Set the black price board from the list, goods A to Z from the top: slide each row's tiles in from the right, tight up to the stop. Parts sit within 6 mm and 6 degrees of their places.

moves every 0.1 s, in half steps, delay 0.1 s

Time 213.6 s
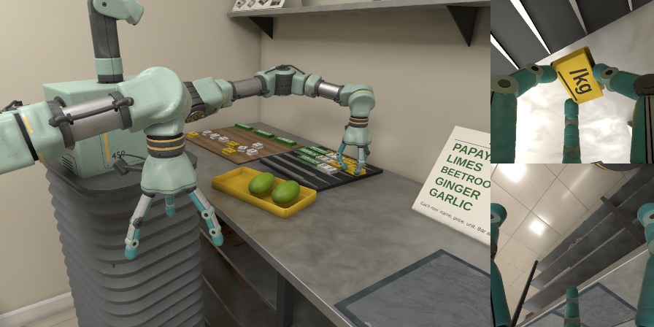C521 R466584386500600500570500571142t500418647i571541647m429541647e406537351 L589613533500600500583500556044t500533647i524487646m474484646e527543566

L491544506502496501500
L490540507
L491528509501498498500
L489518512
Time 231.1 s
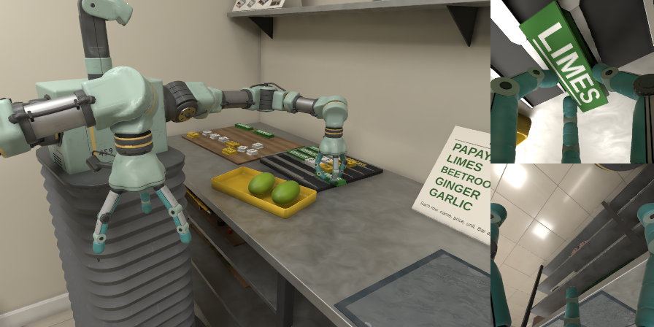C521 R452584389500600500574500568142t500418647i571541647m429541647e390537358 L570622535501600498585500553038t500533646i519486644m480485645e513561579

hold
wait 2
L496494502t500495499i498503499m502504499
L496494502502500501500t500501500i500501500m501500500
L496492502t500501500i501499500m499499500
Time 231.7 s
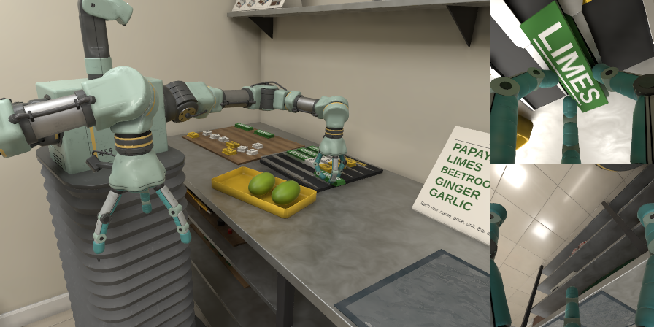C521 R452584389500600500574500568142t500418647i571541647m429541647e390537358 L570622536500600500585500553039t500533647i519486644m480485645e513559578

L498490496507500500500t500502500i503499500m497498500
L502486485519500500500t500503500i504498500m496498500
L508480472533502500500t500508500i511495501m489495501
L512478463542500501500i513495502m488495502
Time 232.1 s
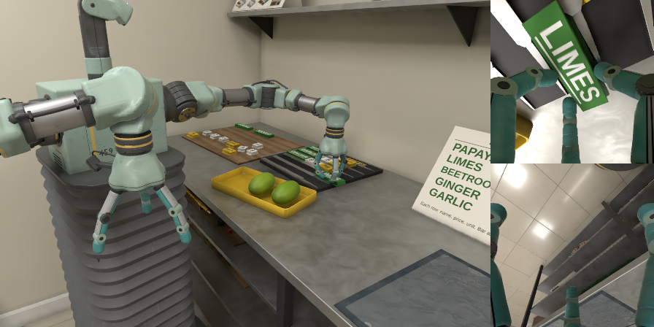C521 R452584389500600500574500568142t500418647i571541647m429541647e390537358 L571621535500600507585497553046t500537647i522484645m477483645e518551573

L517480459542500501500t500504500m489496502
L525486476531500500500i507498501
L533492500516500501500m496500500
L532498525
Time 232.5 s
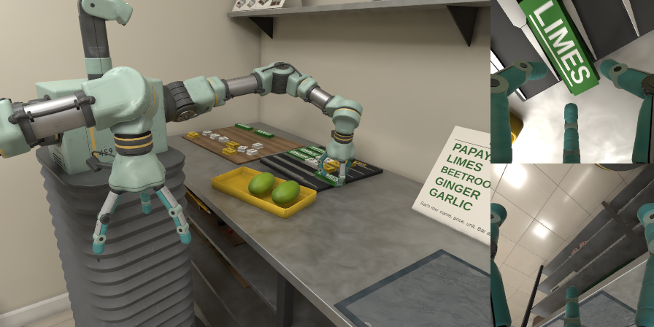C521 R452585389500600500574500567142t500418647i571541647m429541647e390537358 L575619529499595530585485551066t500542647i534480647m466479647e526538557

L522500540
L496500554i501500500
L473498566e471532564
L455496575e456552588
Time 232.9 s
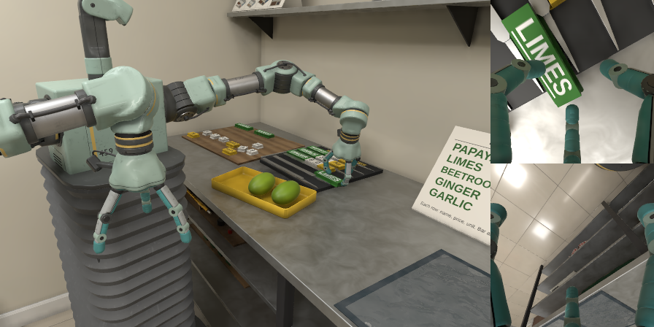C521 R452584389500600500574500568142t500418647i571541647m429541647e390537358 L579619535499595530585485551067t500542647i535479647m464479646e526539558

L448496578e449588591
L449498577e445616583
L451500570e444618566
L459498557e455578545
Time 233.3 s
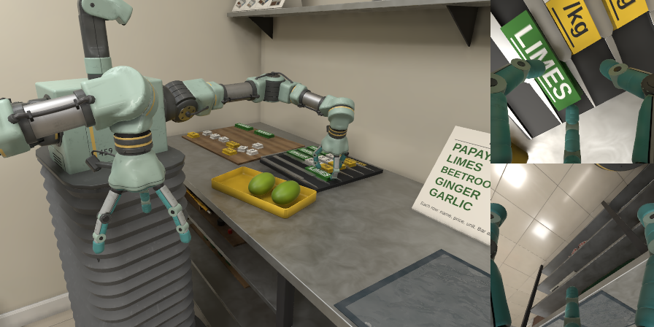C521 R452584389500600500574500568142t500418647i571541647m429541647e390537358 L570619549499596529585485551068t500542647i536479647m464479646e514559577

L470494540e475530524
L488488516
L498484499
L504474493490500501500
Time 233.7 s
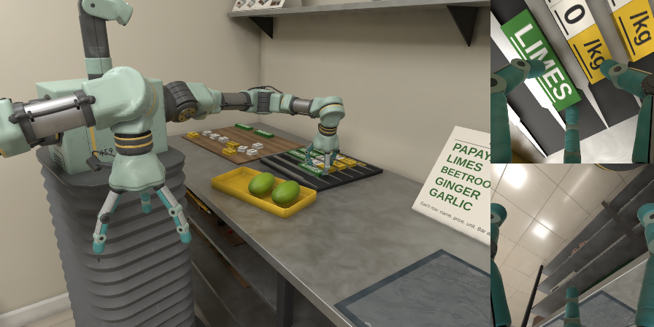C521 R452585389500600500574500567142t500418647i571541647m429541647e390537358 L566619555499595530585485551068t500542647i536479647m464479646e511563580

L502466501476504501500e488504511
L503452518458516502500e471514527
L505444534453530503500e467512529
L511450542461536501500
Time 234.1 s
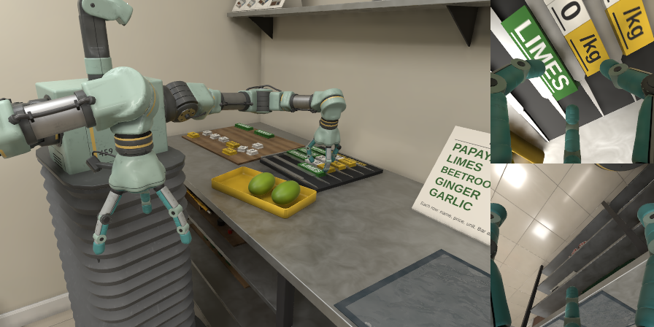C521 R452585389500600500574500568142t500418647i571541647m429541647e390537358 L567613556499599514588494548068t500542647i536479647m464479646e507565584

L512464541476534501500
L509480527491522499500
hold
hold
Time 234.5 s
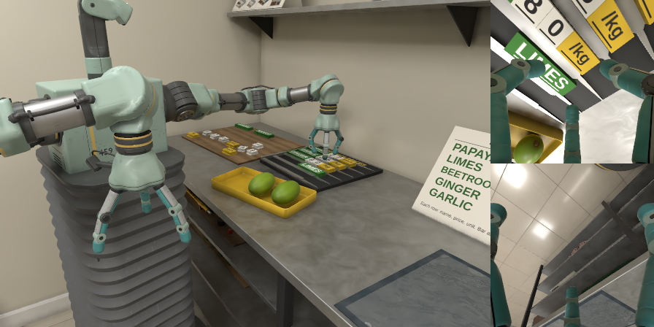C521 R452584389500600500574500568142t500418647i571541647m429541647e390537358 L570608562500600499595500532068t500542647i536479647m464479646e505565586

L497496501500500500500
hold
hold
B500500501
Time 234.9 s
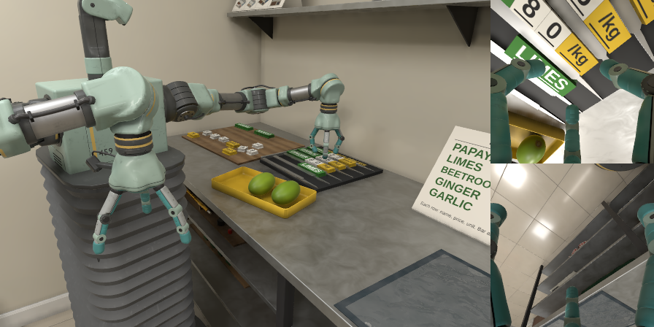C521 R452585389500600500574500568142t500418647i571541647m429541647e390537358 L570608562500600500595500531068t500542647i536479647m464479646e505565586

B501500507
B503500519
B505499535
L497498501 B506499549
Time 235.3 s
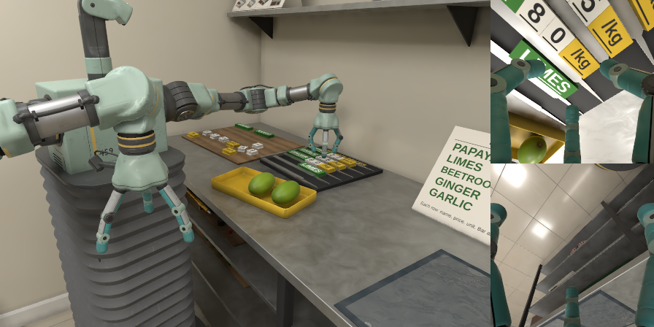C521 R454584390500600500572500569142t500418647i571541647m429541647e393537357 L568608565500600500594500533068t500542647i536479647m464479646e504565587

B508499561
B510499571
B511499578
B511499581
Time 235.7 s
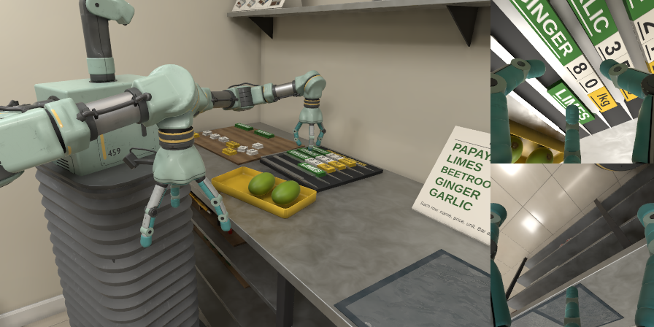C521 R474584399500600500558500581142t500418647i571541647m429541647e424537356 L554608592500600500587500550068t500542647i536479647m464479646e483565604

B511499581
B510499579
B509500574
B508500565
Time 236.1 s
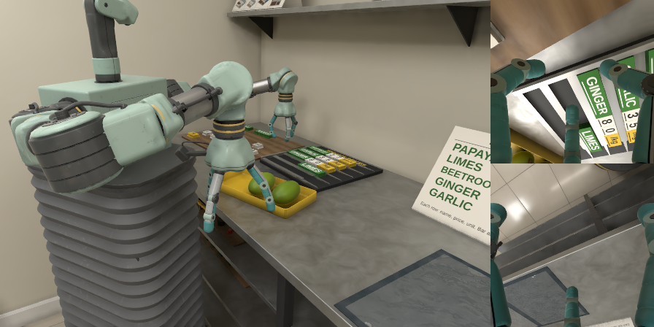C521 R494585415500600500539500592142t500418647i571541647m429541647e454537361 L530608620500600500574500568068t500542647i536479647m464479646e458565617

B508499554
B506499541
B504499527
hold
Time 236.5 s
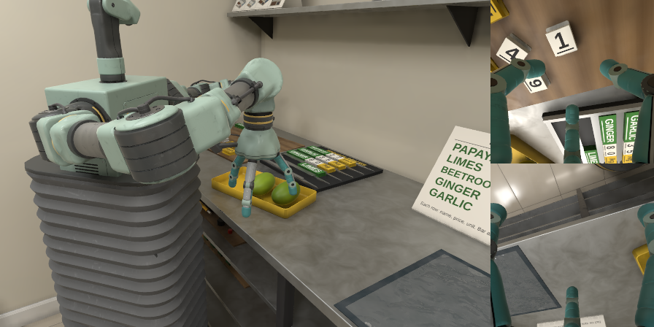C521 R505584426500600500527500596142t500418647i571541647m429541647e469537366 L513608635500600499564500577068t500542647i536479647m464479646e446565621

hold
hold
hold
hold
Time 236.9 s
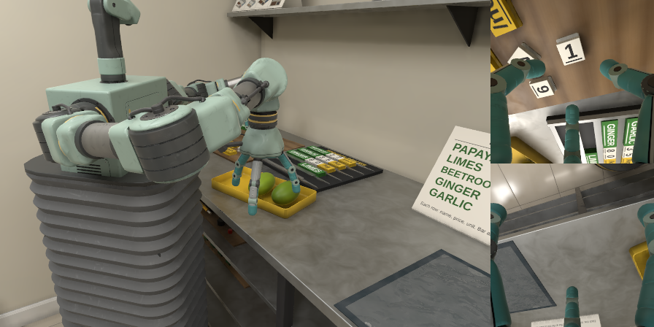C521 R506584428500600500525500597142t500418647i571541647m429541647e471537367 L510608636500600500562500578068t500542647i536479647m464479646e443565621

L494504507500514500500t500495500i496502500m504502500
L491512515500526500500
L489520518500534500500t500494500i496502500m504502500
L492522512502532499500t500495500i496502500m504502500
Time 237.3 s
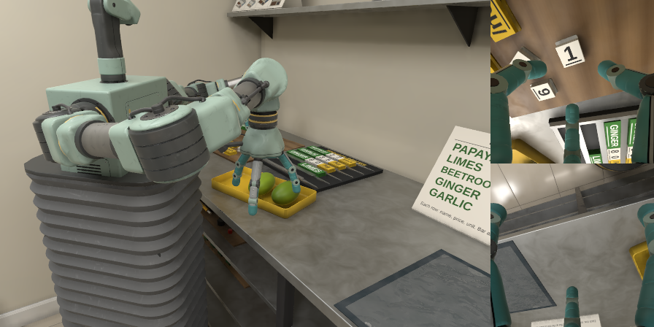C521 R506585428500600500525500597142t500418647i571541647m429541647e471537367 L510609638500600499570500572061t500538647i533481647m467481647e443565621

L494514505502522499500t500497499i497502499
Lt500494498i492505498m508505498
L497498497t500498500i498501500m502501500
Lt500495499i495503499m505503499
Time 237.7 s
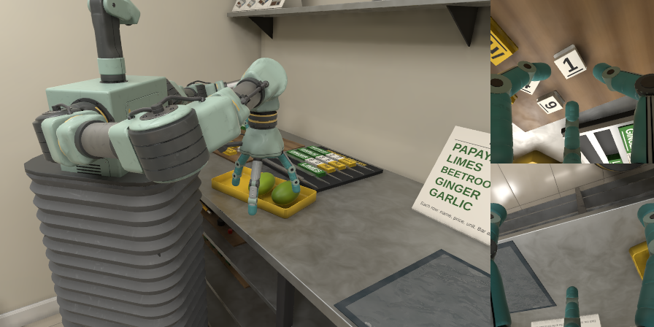C521 R506585428500600500525500597142t500418647i571541647m429541647e471537367 L509612639500600500578500563048t500532646i528484645m472484646e442566621

Lt500502501i503498501m498499501
L497496499
Li503498501
L498496501
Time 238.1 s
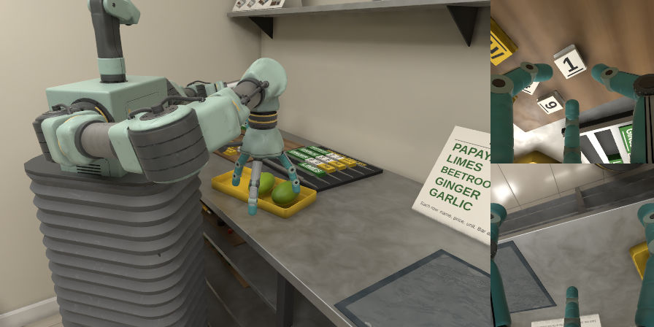C521 R506585428500600500525500597142t500418647i571541647m429541647e471537367 L509612639500600500578500563051t500533647i529483646m472484646e442566621

hold
L500496500
hold
hold
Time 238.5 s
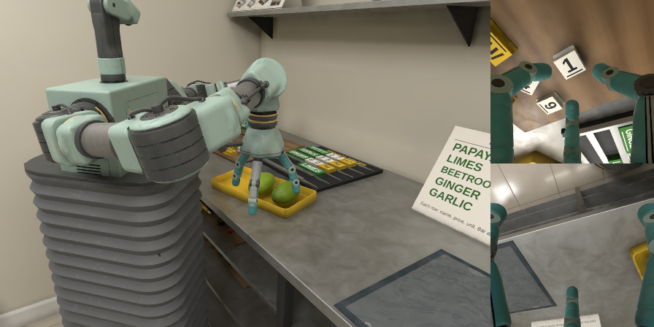C521 R506585428500600500525500597142t500418647i571541647m429541647e471537367 L510612640500600500578500563051t500534647i529483646m471483647e443565621

hold
L493518499
L488538499
L487554500
L489552501
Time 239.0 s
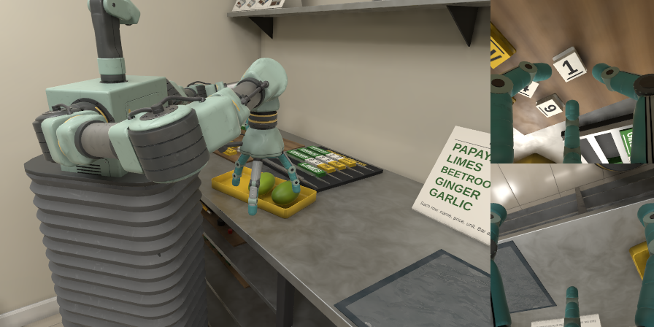C521 R506585428500600500525500597142t500418647i571541647m429541647e471537367 L509617639500600500578500563051t500534647i529483646m471483647e441568621

L494542501500498500500
L496528500
L497512499
hold
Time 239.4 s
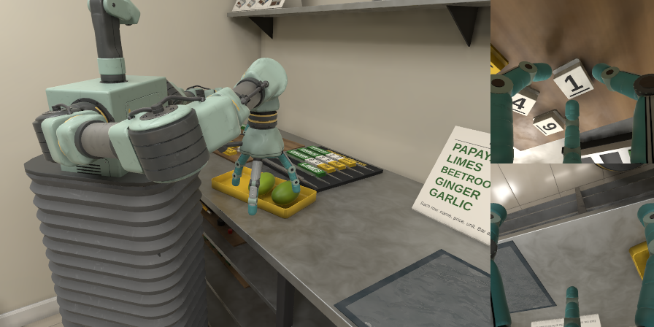C521 R506584428500600500525500597142t500418647i571541647m429541647e471537367 L508624640500600500577500564051t500534647i529483646m471483647e441570621

hold
hold
Lt500496500i497502500m504502500
Lt500489500i491505500m509505500
Lt500497499i496503499m504503499
